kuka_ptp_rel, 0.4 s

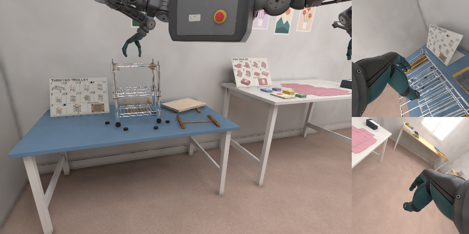R joints 8 99 -18 99 61 -66 76, 478 -645 487, 1 0 -100, 52 -85 0, 25, tips 15 19 124, 15 75 126, 6 44 74, -10 40 66. L joints 63 124 -80 137 71 -102 149, 172 573 464, 1 1 -100, 69 -73 0, 73, tips 15 -3 125, 21 -91 125, 4 -91 125, -13 -91 122. Torso joints 445. Base. Camera -917 -293 529, 84 42 -34, 45 -89 2

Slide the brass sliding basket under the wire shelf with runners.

R: GRIP(25.1)
L: GRIP(72.9)
SET_base({forward 0.1, left -0.1, turn_left 0.20})
